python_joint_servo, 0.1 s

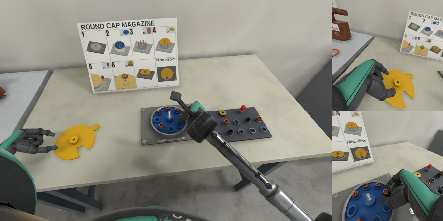R joints 24 18 -55 107 -7 -72 97, 468 45 46, 23 49 -84, 90 -43 0, 15, tips 15 26 125, 15 68 126, 7 43 73, -10 42 63, -21 39 58. L joints -64 20 48 124 90 -30 13, 248 457 64, 50 -51 -70, -71 -71 1, 27, tips 15 -18 125, 15 -76 126, 6 -43 74, -10 -40 66, -21 -39 60. Torso joints 341. Base. Head 13 49. Camera 93 18 532, 61 15 -78, 23 -97 -1
right.servo_j([0.426, 0.313, -0.955, 1.872, -0.120, -1.259, 1.700])
right.gripper.move(0.015)
right.move_thumb(0.015, 0.026, 0.125)
right.move_index(0.015, 0.068, 0.126)
right.move_middle(0.007, 0.043, 0.073)
right.move_ring(-0.010, 0.042, 0.063)
right.move_little(-0.021, 0.039, 0.058)
left.servo_j([-1.111, 0.356, 0.837, 2.162, 1.564, -0.523, 0.235])
left.gripper.move(0.027)
left.move_thumb(0.015, -0.018, 0.125)
left.move_index(0.015, -0.076, 0.126)
left.move_middle(0.006, -0.043, 0.074)
left.move_ring(-0.010, -0.040, 0.066)
left.move_little(-0.021, -0.039, 0.060)
torso.move(0.341)
base.move(0.000, 0.000, 0.000)
head.move(0.235, 0.848)

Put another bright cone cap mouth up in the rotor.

right.servo_j([0.441, 0.341, -0.936, 1.930, -0.085, -1.307, 1.689])
right.move_thumb(0.016, 0.026, 0.125)
right.move_middle(0.007, 0.043, 0.075)
right.move_ring(-0.010, 0.042, 0.065)
right.move_little(-0.021, 0.039, 0.059)
left.servo_j([-1.112, 0.356, 0.838, 2.164, 1.563, -0.523, 0.236])
left.move_middle(0.007, -0.043, 0.074)
left.move_little(-0.021, -0.040, 0.060)
